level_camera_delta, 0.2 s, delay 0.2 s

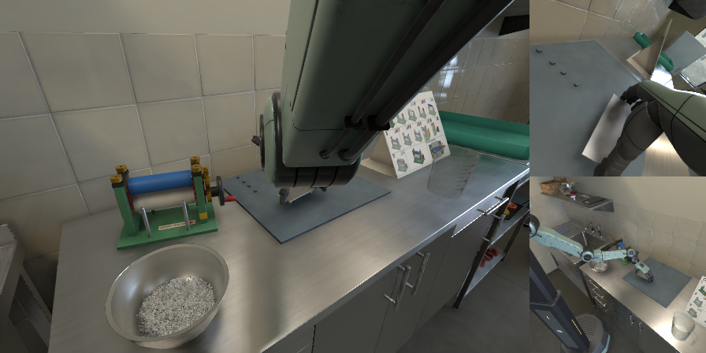R 108 401 694, 0 100 0, 75 0 67, 115, tips 20 -23 142, 27 136 144, 5 135 146, -16 127 145. Base. Camera 448, -1 45 89, 100 2 0

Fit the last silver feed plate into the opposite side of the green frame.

R500496500t497516503i499484505m501488502r500500500 B500500500
